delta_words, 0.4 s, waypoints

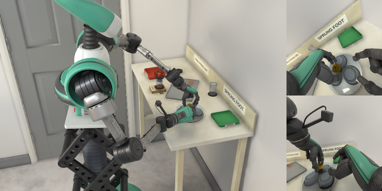R 214 933 1404, 36 46 81, 86 -50 -10, 21, tips 16 22 124, 15 72 126, 7 44 74, -10 40 66, -21 39 59. L 231 954 1489, -1 100 -2, -93 -1 -36, 42, tips 15 -18 124, 24 -76 126, 6 -75 126, -10 -41 66, -21 -39 60. Base. Camera 1020, -2 51 86, 100 3 0

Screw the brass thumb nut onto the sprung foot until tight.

R right 0 open 1t500500500i500500500m500500500r500500499l500500500 L away 2 tipaway 1 ccw 52 tipleft 1t500500500m500500500r500500500l500500500 B500500500
